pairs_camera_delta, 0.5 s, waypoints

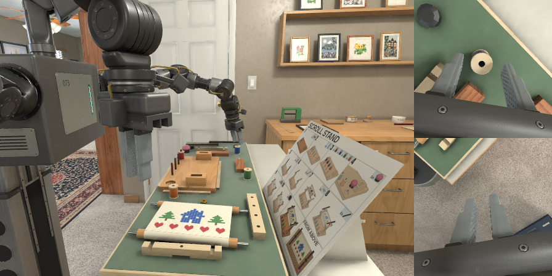R -108 51 359, 0 97 24, 82 13 -55, 18. L 163 15 1207, 24 91 34, 43 22 -88, 50. Base. Camera 399, -1 -97 -24

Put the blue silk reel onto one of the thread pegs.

R: position x=+0 y=+0 z=+0 | L: position x=+1 y=+50 z=+11 rotation rx=+0.0 ry=+0.1 rz=-0.6 | base forward=+0 left=+0 turn_left=+0.0
